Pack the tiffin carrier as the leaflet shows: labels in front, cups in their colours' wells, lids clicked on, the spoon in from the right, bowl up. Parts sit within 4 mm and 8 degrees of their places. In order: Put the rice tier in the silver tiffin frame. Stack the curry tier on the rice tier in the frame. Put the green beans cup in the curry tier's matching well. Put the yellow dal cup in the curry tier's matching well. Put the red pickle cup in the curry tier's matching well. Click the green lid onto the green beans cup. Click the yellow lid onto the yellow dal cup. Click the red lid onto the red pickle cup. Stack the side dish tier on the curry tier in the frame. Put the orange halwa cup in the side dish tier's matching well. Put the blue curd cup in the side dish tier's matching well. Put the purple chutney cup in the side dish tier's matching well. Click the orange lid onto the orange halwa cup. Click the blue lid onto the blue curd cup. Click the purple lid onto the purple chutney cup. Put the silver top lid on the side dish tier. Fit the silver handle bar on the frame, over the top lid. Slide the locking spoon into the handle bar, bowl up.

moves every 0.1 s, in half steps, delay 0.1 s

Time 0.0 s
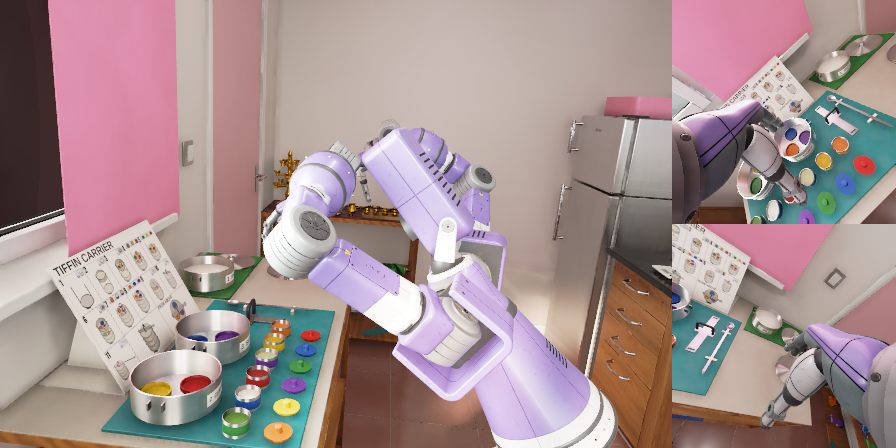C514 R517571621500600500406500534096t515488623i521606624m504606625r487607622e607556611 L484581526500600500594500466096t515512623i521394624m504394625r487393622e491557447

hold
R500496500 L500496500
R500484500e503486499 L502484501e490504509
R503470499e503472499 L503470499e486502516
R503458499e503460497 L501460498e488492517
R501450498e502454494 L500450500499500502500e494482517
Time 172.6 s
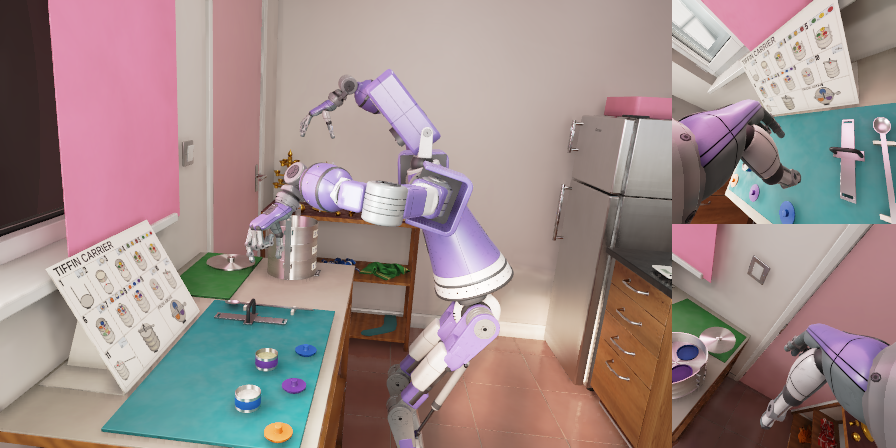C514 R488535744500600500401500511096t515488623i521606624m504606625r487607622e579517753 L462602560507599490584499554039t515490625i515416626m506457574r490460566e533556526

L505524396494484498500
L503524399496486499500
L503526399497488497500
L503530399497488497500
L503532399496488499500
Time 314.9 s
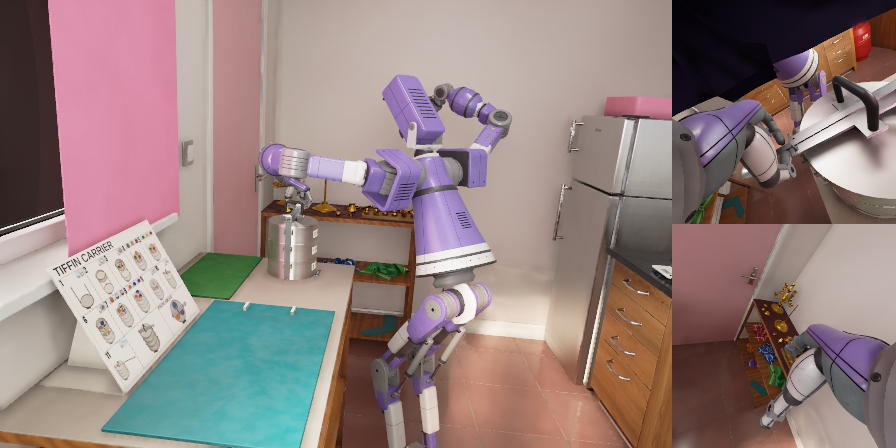C514 R602536832500600500441500580096t515488623i521606624m504606625r487607622e671517771 L475604711508599493401509506009t518471607i518439607m506455565r490458558e473553653

Lm500500506r500502506
Lm500501505r500501504
Lm500501504
Lm500500502
Lm500500501r500500501
hold
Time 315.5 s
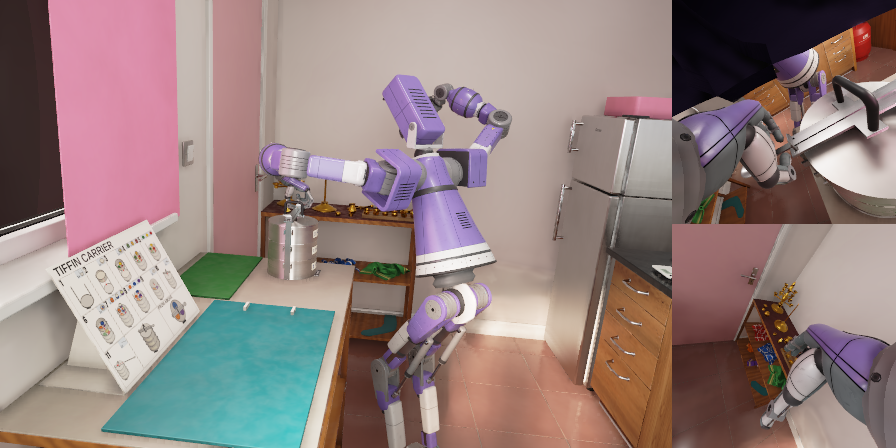C514 R602536832500600500441500580096t515488623i521606624m504606625r487607622e671517771 L475604711508599493401509506010t517471606i518435608m506456574r490460566e473553653

hold
L501492503
L499478508
L498474531
L495484564e497480564
L493498587e495484587
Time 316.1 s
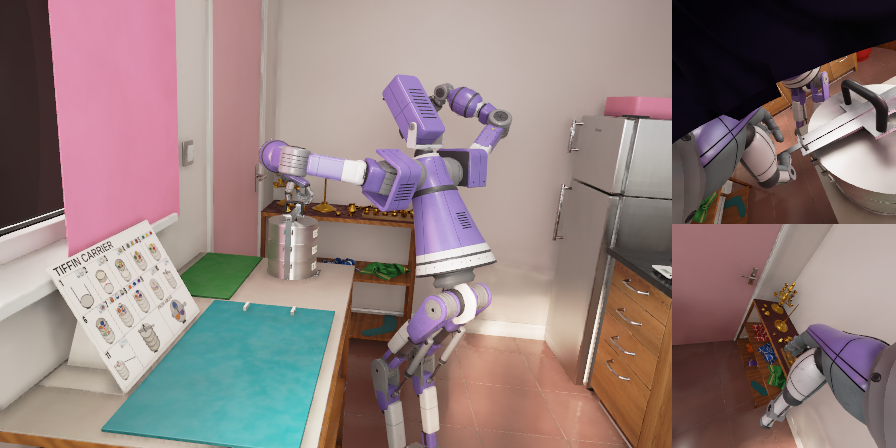C514 R602535832500600500441500580096t515488623i521606624m504606625r487607622e671517771 L475600716508599493401509506010t517471606i518435608m506457574r490460566e472551656

L493502593502500501500e501488594
L494510576
L496526541
L497530514
L499518502
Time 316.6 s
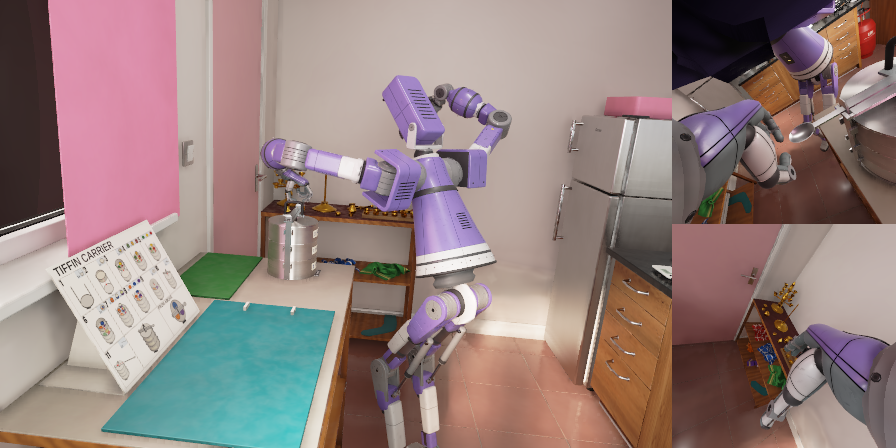C514 R602536833500600500441500580096t515488623i521606624m504606625r487607622e671517771 L473604734508599493401509506010t517471606i518435608m506457574r490460566e472549676

L500504500
hold
hold
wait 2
L496500499
L492500497
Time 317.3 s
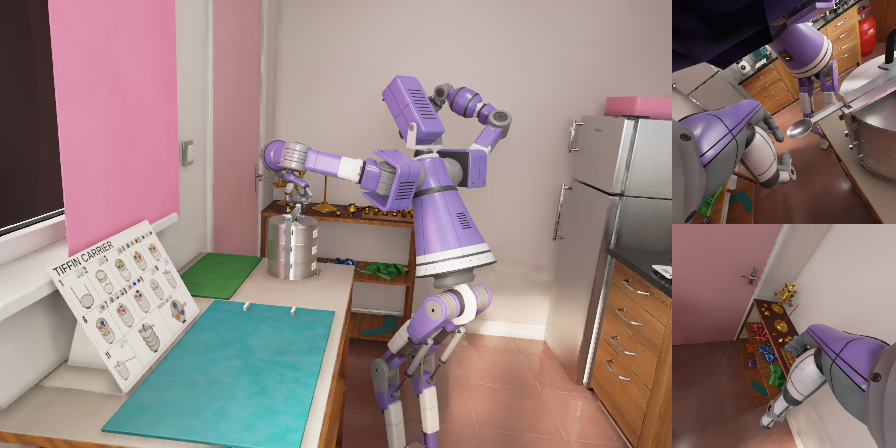C514 R602535832500600500441500580096t515488623i521606624m504606625r487607622e671517771 L473605734508599494401508506010t517471606i518435608m506457574r490460566e472550677

L491500497
L489498496
L492498493
L496500492
L501500492
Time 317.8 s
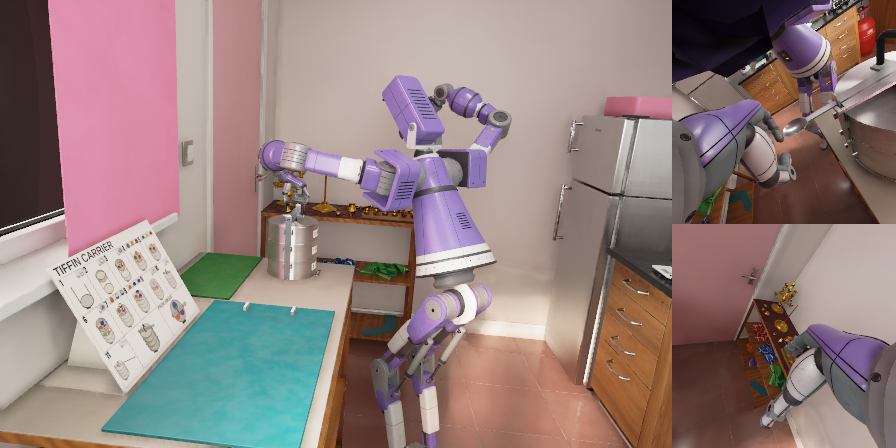C514 R602536832500600500441500580096t515488623i521606624m504606625r487607622e671517771 L471605733508599494401508506010t517471606i518435608m506457574r490460566e472551677

L501500490
L502500488
L502500488
L500500489
L498500489
